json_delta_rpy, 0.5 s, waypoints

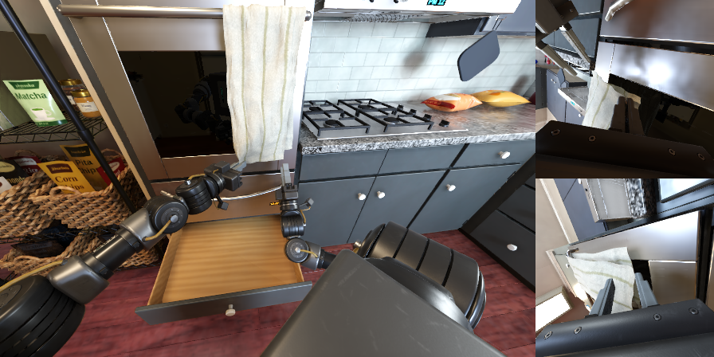R 469 -492 847, 60 -43 67, 54 -39 -74, 36. L 556 -365 882, 29 -95 -7, 96 29 -1, 2. Camera 113 -61 1208, 58 -56 -59, -70 -72 0

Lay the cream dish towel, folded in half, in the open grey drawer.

{"right": {"position": {"x": 27.2, "y": -10.0, "z": 16.4}, "rotation": {"roll": -0.3, "pitch": -0.3, "yaw": 0.0}}, "left": {"position": {"x": 0.1, "y": 0.1, "z": 0.0}, "grip": 0.00}}
